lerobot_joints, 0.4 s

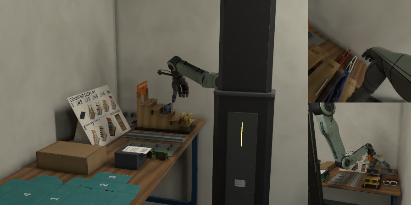R joints -64 13 94 -33 -91 61, 404 438 169, -1 1 -100, 100 -4 -1, 115, tips 19 -28 139, 27 140 140, 5 140 141, -16 141 137. Torso joints 802. Base. Camera -1875 -139 656, 93 30 -21, 30 -95 -1
{"j1.pos": -64.5, "j2.pos": 13.5, "j3.pos": 94.5, "j4.pos": -33.2, "j5.pos": -91.1, "j6.pos": 61.3, "grip.pos": 100, "thumb_x.pos": 19.4, "thumb_y.pos": -27.7, "thumb_z.pos": 138.8, "index_x.pos": 27.0, "index_y.pos": 140.3, "index_z.pos": 140.1, "middle_x.pos": 5.2, "middle_y.pos": 140.0, "middle_z.pos": 140.6, "ring_x.pos": -16.1, "ring_y.pos": 140.6, "ring_z.pos": 136.6, "t1.pos": 802.1, "forward.pos": 0.0, "left.pos": 0.0, "turn_left.pos": 0.0}

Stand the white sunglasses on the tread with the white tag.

{"j1.pos": -55.1, "j2.pos": 14.9, "j3.pos": 85.6, "j4.pos": -30.9, "j5.pos": -79.8, "j6.pos": 57.5, "grip.pos": 100, "thumb_x.pos": 19.5, "thumb_y.pos": -28.3, "thumb_z.pos": 138.0, "index_x.pos": 27.0, "index_y.pos": 140.3, "index_z.pos": 140.2, "middle_x.pos": 5.3, "middle_y.pos": 139.2, "middle_z.pos": 141.2, "ring_x.pos": -16.1, "ring_y.pos": 140.7, "ring_z.pos": 136.5, "t1.pos": 802.1, "forward.pos": 0.1, "left.pos": 0.0, "turn_left.pos": 0.0}
